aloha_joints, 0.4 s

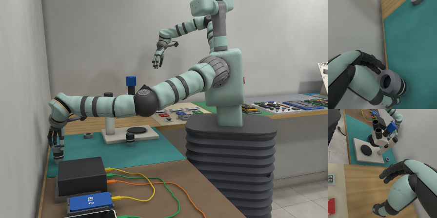R joints -4 141 -6 99 -159 -75 -67, 397 -357 304, 0 0 -100, 31 95 0, 49, tips 1 11 102, 18 73 106, 3 73 105. L joints 53 58 -33 52 111 -72 -24, 616 424 66, 1 2 -100, -82 58 1, 56, tips 12 -5 104, 18 -73 105, 3 -74 105. Torso joints 269. Base. Camera -15 1408 464, 21 -95 -23, -98 -21 -1
[0.931, 1.004, -0.580, 0.915, 1.933, -1.253, -0.417, 0.70, 0.012, -0.005, 0.104, 0.018, -0.073, 0.105, 0.003, -0.074, 0.105, -0.063, 2.454, -0.104, 1.724, -2.782, -1.313, -1.167, 0.61, 0.001, 0.011, 0.102, 0.018, 0.073, 0.106, 0.003, 0.073, 0.105, 0.269, 0.000, 0.000, 0.000]

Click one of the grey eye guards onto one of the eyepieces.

[0.951, 1.023, -0.573, 0.919, 1.963, -1.300, -0.389, 0.70, 0.013, -0.005, 0.104, 0.018, -0.073, 0.105, 0.003, -0.074, 0.105, -0.063, 2.454, -0.104, 1.723, -2.782, -1.313, -1.167, 0.60, 0.001, 0.012, 0.102, 0.018, 0.073, 0.106, 0.003, 0.073, 0.106, 0.269, 0.000, 0.000, 0.000]
